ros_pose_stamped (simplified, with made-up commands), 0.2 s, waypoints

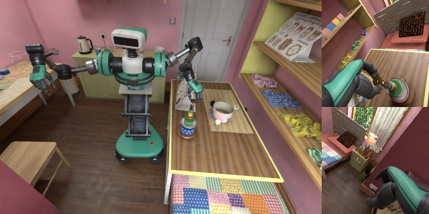R 417 -411 1208, 0 17 -99, 100 10 1, 39, tips 15 10 125, 15 83 126, 6 44 74, -10 40 66, -21 39 59. L 355 422 1105, -1 1 -100, -67 -74 0, 25, tips 15 -26 124, 24 -66 125, 6 -66 125, -10 -43 56, -22 -42 51. Base. Camera 1147 172 1705, -77 4 -64, 2 100 3
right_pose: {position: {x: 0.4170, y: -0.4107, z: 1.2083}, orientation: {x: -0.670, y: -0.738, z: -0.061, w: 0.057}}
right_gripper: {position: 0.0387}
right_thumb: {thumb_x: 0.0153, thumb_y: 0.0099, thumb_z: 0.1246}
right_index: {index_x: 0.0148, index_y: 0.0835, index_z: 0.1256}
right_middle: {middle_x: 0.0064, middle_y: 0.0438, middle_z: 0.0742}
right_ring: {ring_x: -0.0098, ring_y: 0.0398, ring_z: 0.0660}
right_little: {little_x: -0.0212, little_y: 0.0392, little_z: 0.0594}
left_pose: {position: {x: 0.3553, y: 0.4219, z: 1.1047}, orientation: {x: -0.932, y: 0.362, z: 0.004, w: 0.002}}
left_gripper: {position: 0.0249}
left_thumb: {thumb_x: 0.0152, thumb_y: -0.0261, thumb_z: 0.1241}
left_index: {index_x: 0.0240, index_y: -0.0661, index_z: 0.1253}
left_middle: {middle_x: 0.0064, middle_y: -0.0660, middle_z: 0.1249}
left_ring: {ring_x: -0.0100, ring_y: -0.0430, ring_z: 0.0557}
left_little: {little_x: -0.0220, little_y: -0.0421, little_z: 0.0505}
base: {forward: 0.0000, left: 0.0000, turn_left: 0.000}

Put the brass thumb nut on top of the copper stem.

right_pose: {position: {x: 0.4166, y: -0.4107, z: 1.2085}, orientation: {x: -0.670, y: -0.738, z: -0.061, w: 0.057}}
right_gripper: {position: 0.0388}
right_thumb: {thumb_x: 0.0153, thumb_y: 0.0097, thumb_z: 0.1246}
right_index: {index_x: 0.0148, index_y: 0.0840, index_z: 0.1256}
right_middle: {middle_x: 0.0064, middle_y: 0.0438, middle_z: 0.0743}
right_ring: {ring_x: -0.0098, ring_y: 0.0398, ring_z: 0.0662}
right_little: {little_x: -0.0207, little_y: 0.0391, little_z: 0.0590}
left_pose: {position: {x: 0.3554, y: 0.4219, z: 1.0991}, orientation: {x: -0.932, y: 0.362, z: 0.004, w: 0.002}}
left_gripper: {position: 0.0104}
left_thumb: {thumb_x: 0.0160, thumb_y: -0.0389, thumb_z: 0.1210}
left_index: {index_x: 0.0228, index_y: -0.0590, index_z: 0.1235}
left_middle: {middle_x: 0.0063, middle_y: -0.0609, middle_z: 0.1232}
left_ring: {ring_x: -0.0101, ring_y: -0.0433, ring_z: 0.0556}
left_little: {little_x: -0.0213, little_y: -0.0413, little_z: 0.0509}
base: {forward: 0.0001, left: -0.0001, turn_left: 0.000}
